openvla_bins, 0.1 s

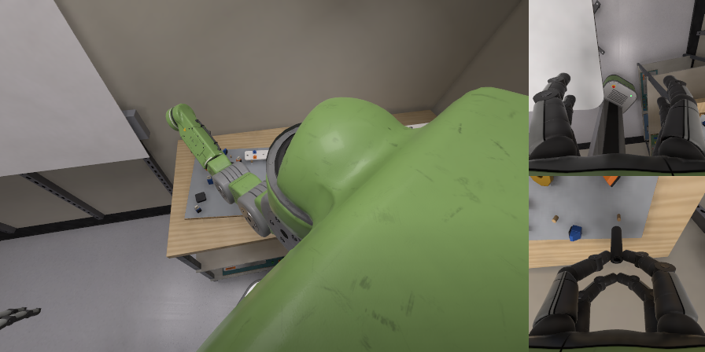R -290 -166 915, -4 12 99, -100 6 -4, 13, tips 18 -14 146, 18 14 146, -18 5 143, -18 -6 142. L -580 390 434, 0 57 82, 5 -82 57, 126, tips 18 74 147, 18 -74 147, -18 -74 147, -18 74 147. Base. Head -56 55. Camera 782, 0 -57 -82

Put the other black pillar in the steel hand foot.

142 125 127 128 131 133 0 128 128 128 128 128 128 128 128 128 128 128 128 128 128 128 128 128 128 255 128 128 128 128 128 128 128 128 128 128 128 128 128 128 128 128 128
